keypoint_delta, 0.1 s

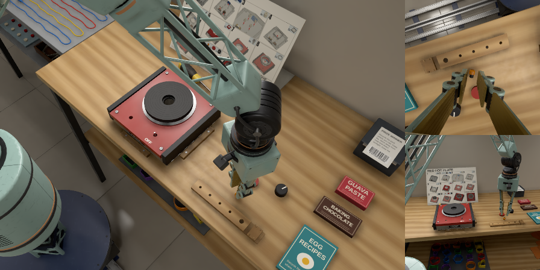R 97 881 413, -2 100 1, -38 -2 92, 23. Base. Camera 947, 0 84 55, 100 0 0

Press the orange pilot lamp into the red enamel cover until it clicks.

R498513502504499496504501496 B500500500
